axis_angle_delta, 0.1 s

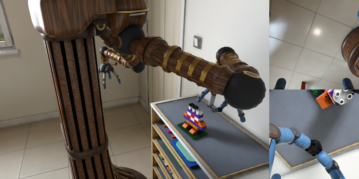R 523 -320 191, 1 -1 -100, 98 19 1, 25, tips 0 -22 163, 127 0 172, 0 22 162, -127 0 171. L 250 730 15, 0 0 -100, 86 -50 0, 195, tips 0 110 179, 110 0 179, 0 -110 179, -110 0 179. Base. Camera -238 -1031 767, 36 83 -42, 91 -41 -4

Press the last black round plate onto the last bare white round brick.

right position: -2.1 4.8 0.1; rotation: 0.07 0.08 -0.99 5.0; gripper: 1.0; thumb: 0.0 0.2 -0.1; index: 0.0 0.0 0.0; middle: 0.0 -0.2 -0.1; ring: 0.0 0.0 0.0
left position: 0.0 0.0 0.0; rotation: -0.75 0.66 -0.01 0.1
base: 0.0 0.0 0.0
